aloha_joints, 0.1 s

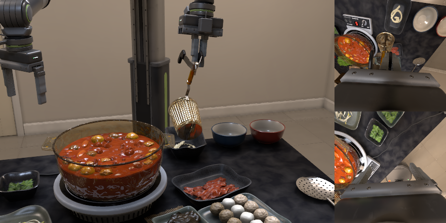R joints 68 -23 19 -1 -82 34, 603 113 226, 0 0 -100, 0 -100 0, 110. L joints -38 95 132 52 -51 -83, 306 458 293, 25 6 -97, -72 68 -14, 8. Torso joints 871. Camera 1238 960 546, -79 -51 -35, -54 84 -1
[-0.659, 1.653, 2.303, 0.915, -0.887, -1.454, 0.07, 1.182, -0.394, 0.329, -0.024, -1.440, 0.593, 1.00, 0.871]

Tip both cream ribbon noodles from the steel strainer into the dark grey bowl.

[-0.604, 1.824, 2.200, 1.266, -0.799, -1.492, 0.00, 1.180, -0.397, 0.329, -0.026, -1.439, 0.596, 1.00, 0.872]
